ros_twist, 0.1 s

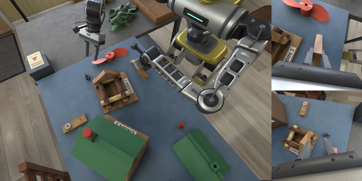R 489 -277 184, 48 13 -87, 26 -97 0, 42. L 308 -139 67, -8 -49 -87, -99 17 0, 23. Base. Camera 673 261 771, -31 -37 -88, -72 69 -4

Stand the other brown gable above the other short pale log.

right_twist: {linear: {x: 0.001, y: -0.001, z: 0.003}, angular: {x: 0.00, y: 0.00, z: 0.00}}
right_gripper: {position: 0.042}
left_twist: {linear: {x: 0.111, y: 0.117, z: 0.201}, angular: {x: 0.04, y: 0.00, z: 1.00}}
left_gripper: {position: 0.000}
cmd_vel: {linear: {x: 0.000, y: 0.000}, angular: {z: 0.00}}
